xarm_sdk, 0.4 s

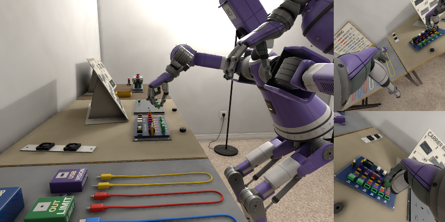R 572 33 101, 0 0 -100, 100 1 0, 8, tips 15 34 124, 24 56 125, 6 57 126, -11 43 56. L 348 367 260, 0 0 -100, -100 0 0, 96, tips 15 12 123, 21 -106 124, 4 -106 125, -13 -107 122. Base. Camera 634 942 317, -10 -96 -26, -99 11 1
right.set_servo_cartesian([572.0, 33.1, 100.9, 180.0, 0.2, 90.8])
right.set_gripper_position(68)
right.move_thumb(14.9, 33.8, 124.1)
right.move_index(24.2, 56.3, 125.5)
right.move_middle(6.4, 56.6, 125.6)
right.move_ring(-10.8, 43.0, 55.8)
left.set_servo_cartesian([348.2, 367.4, 259.6, 179.9, 0.1, -90.1])
left.set_gripper_position(850)
left.move_thumb(15.1, 12.3, 123.0)
left.move_index(21.1, -105.7, 124.2)
left.move_middle(3.9, -106.4, 125.1)
left.move_ring(-12.5, -106.9, 121.5)
base.move(0.0, 0.0, 0.0)

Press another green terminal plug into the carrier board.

right.set_servo_cartesian([560.4, 80.1, 62.8, 180.0, -0.2, 90.3])
right.set_gripper_position(0)
right.move_thumb(16.1, 44.9, 120.2)
right.move_index(23.0, 51.1, 123.0)
right.move_middle(5.8, 51.6, 122.7)
right.move_ring(-10.8, 43.0, 55.7)
left.set_servo_cartesian([348.5, 367.2, 259.2, 179.9, 0.1, -90.1])
left.move_thumb(15.1, 12.0, 123.1)
left.move_middle(4.0, -106.5, 125.0)
base.move(0.0, 0.1, 0.0)
